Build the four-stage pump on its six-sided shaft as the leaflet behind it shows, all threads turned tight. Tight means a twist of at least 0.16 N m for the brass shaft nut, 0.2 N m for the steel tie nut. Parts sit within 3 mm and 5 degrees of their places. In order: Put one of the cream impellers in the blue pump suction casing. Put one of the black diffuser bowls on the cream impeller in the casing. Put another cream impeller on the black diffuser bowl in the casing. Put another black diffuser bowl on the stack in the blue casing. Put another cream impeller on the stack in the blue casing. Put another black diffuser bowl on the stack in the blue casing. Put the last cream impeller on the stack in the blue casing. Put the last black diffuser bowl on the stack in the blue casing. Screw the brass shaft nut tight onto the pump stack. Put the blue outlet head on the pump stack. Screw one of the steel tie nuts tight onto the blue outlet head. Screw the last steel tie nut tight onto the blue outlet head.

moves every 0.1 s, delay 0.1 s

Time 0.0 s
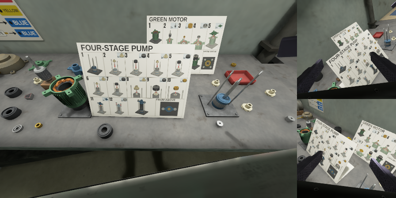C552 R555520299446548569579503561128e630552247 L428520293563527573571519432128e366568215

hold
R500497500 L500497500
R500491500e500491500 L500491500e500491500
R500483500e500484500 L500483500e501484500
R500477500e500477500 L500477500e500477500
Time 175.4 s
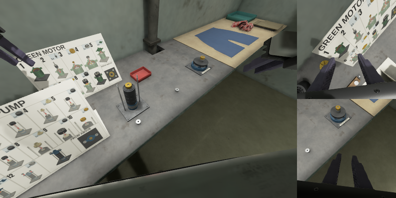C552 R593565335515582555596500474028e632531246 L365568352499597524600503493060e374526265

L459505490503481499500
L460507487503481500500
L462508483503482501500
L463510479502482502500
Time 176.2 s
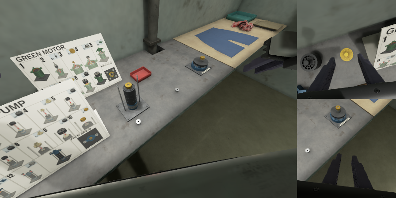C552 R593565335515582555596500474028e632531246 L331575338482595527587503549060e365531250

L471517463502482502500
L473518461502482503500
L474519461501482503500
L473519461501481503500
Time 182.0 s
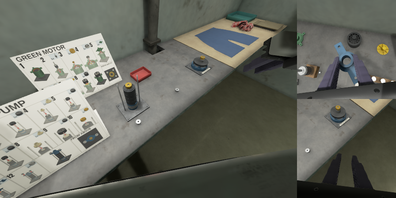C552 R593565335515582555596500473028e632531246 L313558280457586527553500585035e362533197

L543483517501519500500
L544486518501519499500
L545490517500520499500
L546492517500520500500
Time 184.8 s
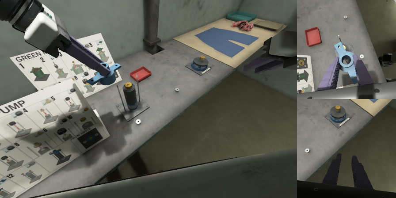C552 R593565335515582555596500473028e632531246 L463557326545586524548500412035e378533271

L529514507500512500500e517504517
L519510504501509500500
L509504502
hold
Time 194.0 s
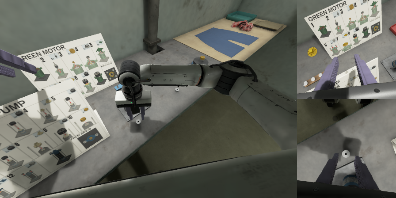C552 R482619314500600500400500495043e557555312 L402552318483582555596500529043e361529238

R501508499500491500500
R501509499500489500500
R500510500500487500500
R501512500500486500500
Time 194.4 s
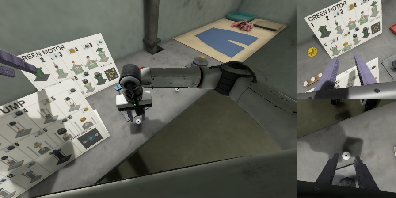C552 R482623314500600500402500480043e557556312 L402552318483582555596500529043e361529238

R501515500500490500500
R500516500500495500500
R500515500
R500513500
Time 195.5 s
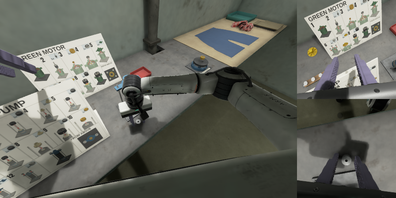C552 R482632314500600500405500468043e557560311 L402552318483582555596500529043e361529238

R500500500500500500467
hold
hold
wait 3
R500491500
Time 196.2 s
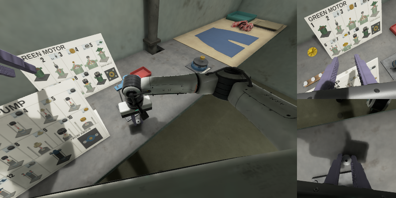C552 R482632314500600500405500468024e557560311 L402552318483582555596500529043e361529238

R500480500
R500468500
R500459500
R500452500
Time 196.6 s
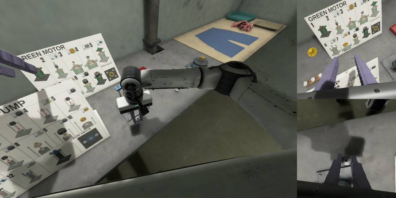C552 R482622314500600500405500468024e558556312 L402552318483582555596500529043e361529238

R501449500
R500448500
R500448500e498465504
R499449505500499500500e497459503
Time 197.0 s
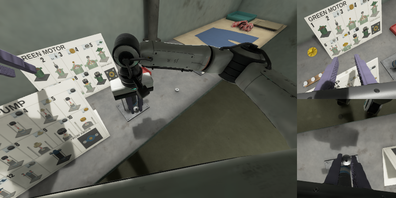C552 R482599314500600500405500468024e557545314 L402552318483582555596500529043e361529238

R499450512500498500500e499454499
R497453520499495500500e495460498
R496459528500492500500e492466496
R495469538500490500500e491471495
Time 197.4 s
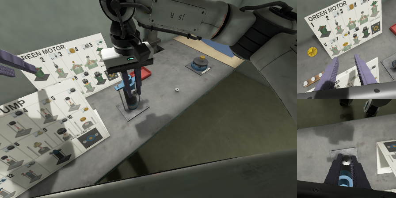C552 R482578320500600499407500463024e556527314 L402552318483582555596500529043e361530238

R495481545501490500500e486485496
R495493547501490500500
R495504544501490500500
R496509534501492500500
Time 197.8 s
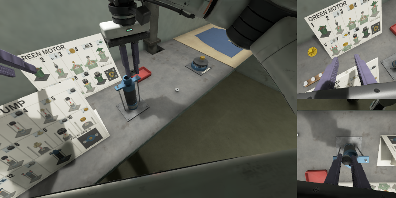C552 R480571339500600499414500449024e549519313 L402552318483582555596500529043e361529238

R497509523502495500500
R499506512
R500503504
hold
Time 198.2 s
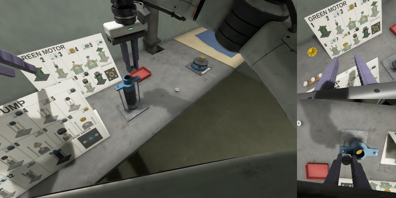C552 R479573348500600500418500443024e544520312 L402552318483582555596500529043e361529238

hold
R506503498
R512507497
R511511498499500501500
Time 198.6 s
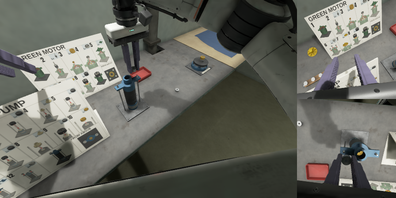C552 R481575347500600501418501443024e545521313 L402552318483582555596500529043e361529238

R506512499
R502511499
R500509500500500499500
R500508500
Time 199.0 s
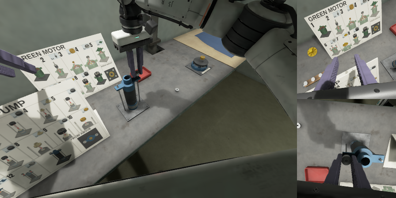C552 R483579347499600500418499443024e550524314 L402552318483582555596500529043e361529238

R500507500
R500504500
hold
hold
R500502501500522500500
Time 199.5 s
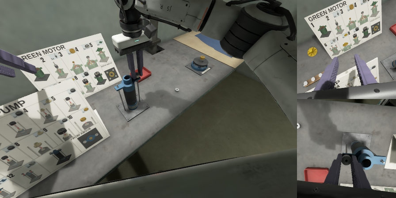C552 R483582347500600500418500443024e549525314 L402552318483582555596500529043e361529238

R500502501500544500500
R500502501500551500500
R500502501500552500500
R500502501500552500500
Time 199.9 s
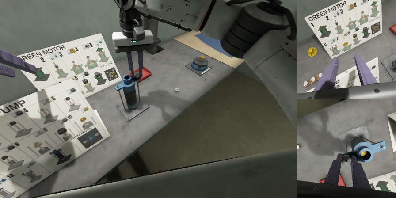C552 R483582347500600500400500491024e549525314 L402552318483582555596500529043e361529238

R500502501500552500500
R501502501500552500500
R501502501500553500500
R501502500500553500500
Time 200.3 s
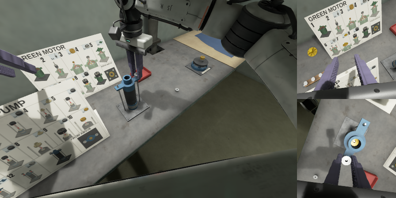C552 R483582347500600500423500563024e550524314 L402552318483582555596500529043e361529238

R501502500499552500500
R501502500499552500500
R501502500500552500500
R501502500499552499500
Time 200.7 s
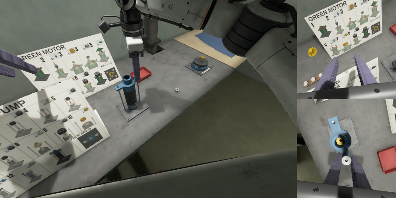C552 R483582347499600500481500598024e550523314 L402552318483582555596500529043e361529238

R501502500499552499500
R501502499499552500500
R501502499499553500500
R501502499499553499500
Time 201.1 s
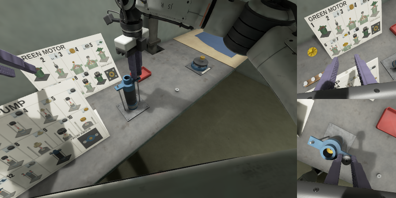C552 R483582347499600500555500583024e550522314 L402552318483582555596500529043e361529238

R501502499499552499500
R501502499499552500500
R501502499499552500500
R500502499499552500500e500494499
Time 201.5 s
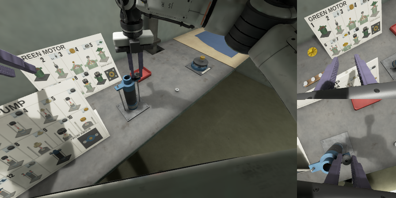C552 R483582347499600500600501510024e550521313 L402552318483582555596500529043e361529238

R500502499499552500500
R500501499499552499500
R500501499499552499500
R500501499500552500500
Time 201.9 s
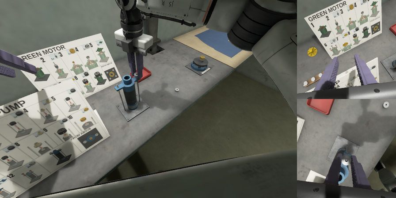C552 R483582347500600500577500437024e550519313 L402552318483582555596500529043e361529238

R500501499500551500500
R499501499499551500500
R499501499499548500500
R499501500499530500500
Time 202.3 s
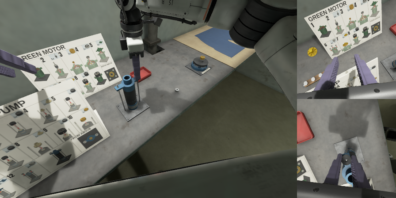C552 R483582347500600500510500401024e550518313 L402552318483582555596500529043e361529238

hold
hold
R499501500500500500500
hold
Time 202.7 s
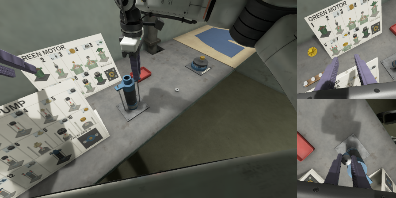C552 R483582347500600500483500401024e550517313 L402552318483582555596500529043e361529238

hold
R499501500500499500510
R499501500500499500506
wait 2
R500501500500496500500
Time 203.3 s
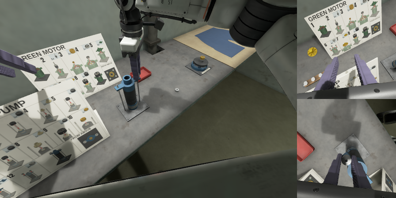C552 R483582347500600500483500401034e550517312 L402552318483582555596500529043e361529238

R500500500500477500500
R500499500500456501500
R500499500500447501500
R501500501501446500500
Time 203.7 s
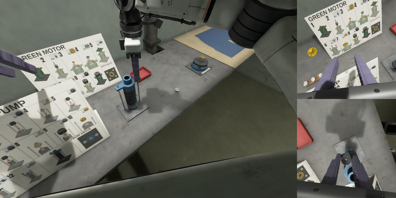C552 R483582347500600500518500402030e550518313 L402552318483582555596500529043e361529238

R500500500501445500500
R500500500500445500500
R500500500500445500500
R500500500501445500500
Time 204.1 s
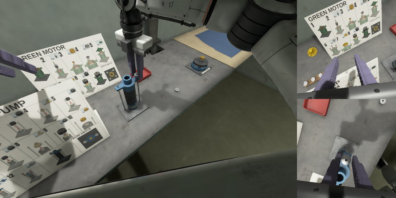C552 R483582347500600500584500446030e550520313 L402552318483582555596500529043e361529238

R500500500501446500500
R500500500500446500500
R499500500500445500500
R500500500500445501500
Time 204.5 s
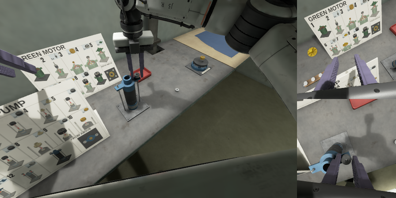C552 R483582347500600500597500526030e550522313 L402552318483582555596500529043e361529238

R500500500500446501500
R500500500500446500500
R500500500501445500500
R500500500501445500500
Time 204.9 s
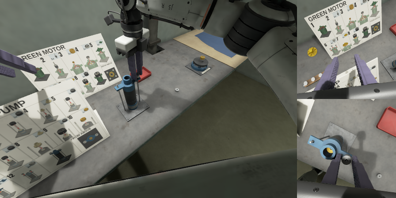C552 R483582347499600500555501583030e550523314 L402552318483582555596500529043e361529238

R500500500500445500500
R500500500500445500500
R500500500500446500500
R500500500500446500500
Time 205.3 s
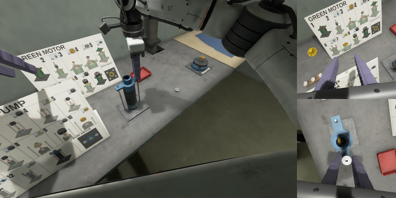C552 R483582347500600500465500594030e550524314 L402552318483582555596500529043e361529238

R500500500500445500500
R500500500500445500500
R500500500500446500500
R500500500500446500500
